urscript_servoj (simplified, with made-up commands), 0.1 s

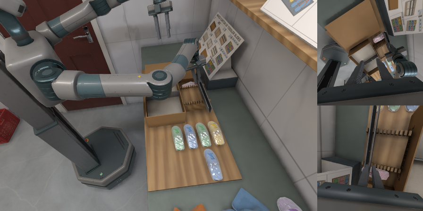R joints 84 41 -85 72 -107 83 -28, 777 -385 944, 20 -12 -97, -84 49 -24, 13. L joints 106 -8 -87 36 -61 92 -95, 695 -164 1189, -14 -37 -92, 61 -77 21, 48. Torso joints 721. Base. Camera 169 -900 1631, 33 56 -76, 81 -58 -8
right: servoj([1.4687, 0.7138, -1.4845, 1.2530, -1.8652, 1.4506, -0.4916])
right: rq_move(229)
left: servoj([1.8418, -0.1453, -1.5131, 0.6300, -1.0615, 1.6140, -1.6627])
left: rq_move(160)
set_torso([0.721])
set_base([0.000, 0.000, 0.0000])

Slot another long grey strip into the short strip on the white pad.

right: servoj([1.4739, 0.6317, -1.4575, 1.0090, -1.7263, 1.5320, -0.6681])
left: servoj([1.8420, -0.1447, -1.5129, 0.6314, -1.0612, 1.6138, -1.6620])
set_base([0.000, 0.000, 0.0003])
